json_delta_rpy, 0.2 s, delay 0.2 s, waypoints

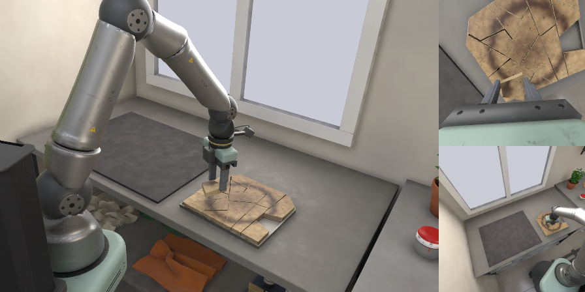R 374 -262 78, 0 0 -100, -73 -69 0, 50. Base. Camera -553 -440 685, 87 17 -46, 22 -97 6

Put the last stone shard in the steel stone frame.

{"arm": {"position": {"x": -23.6, "y": -97.5, "z": -0.9}, "rotation": {"roll": -0.1, "pitch": 0.3, "yaw": 12.2}, "grip": 0.36}, "base": {"forward": 0.1, "left": 0.4, "turn_left": 0.0}}
